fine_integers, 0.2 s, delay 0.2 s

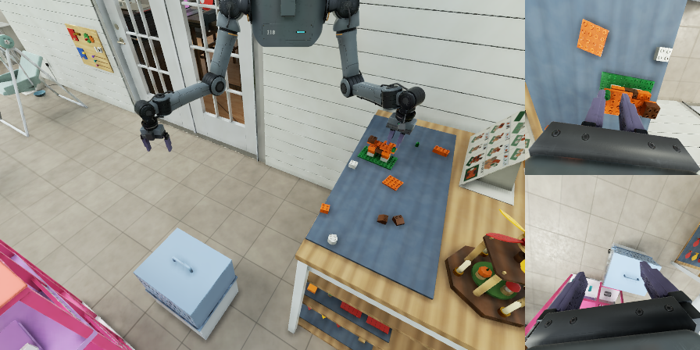R 415 -602 916, 0 0 -100, 0 100 0, 94. L 452 466 1001, 0 0 -100, -57 -82 0, 27. Base. Camera 1385 -20 1698, -71 -6 -70, -6 100 -2
41517,-60155,91621,-1,-31415,-4,9400,45211,46578,100110,-29974,9355,50,2728,0,0,0

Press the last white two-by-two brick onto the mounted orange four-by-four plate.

41497,-60199,91631,-1,-31415,2,9400,45679,38354,98369,-30061,8984,52,4828,7,-8,0
